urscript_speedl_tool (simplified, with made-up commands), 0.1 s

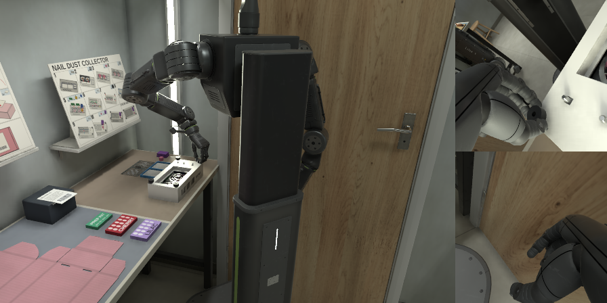R 215 875 1267, -13 97 -22, -7 22 97, 22, tips 12 15 104, 13 64 105, 5 37 62, -9 34 55, -18 33 49. L -112 565 1350, 1 100 1, -77 0 64, 11, tips 14 -29 104, 19 -54 105, 4 -51 105, -8 -36 47, -18 -35 42. Base. Camera 1400, 1 36 93, 100 -2 0

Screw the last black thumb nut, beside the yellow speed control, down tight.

right: speedl(in_tool([0.000, 0.000, 0.000, 0.00, 0.00, 0.00]), a=5)
right: rq_move(184)
right: set_thumb([0.000, 0.000, 0.000])
right: set_index([0.000, 0.000, 0.000])
right: set_middle([0.000, 0.000, 0.000])
right: set_ring([0.000, 0.000, 0.000])
right: set_little([0.000, 0.000, 0.000])
left: speedl(in_tool([0.000, 0.000, 0.000, 0.00, 0.00, 0.00]), a=5)
left: rq_move(223)
left: set_thumb([0.020, 0.055, 0.020])
left: set_index([0.002, -0.045, 0.015])
left: set_middle([-0.003, -0.035, 0.014])
left: set_ring([0.000, 0.000, 0.000])
left: set_little([0.000, 0.000, 0.000])
set_base([0.000, 0.000, 0.00])
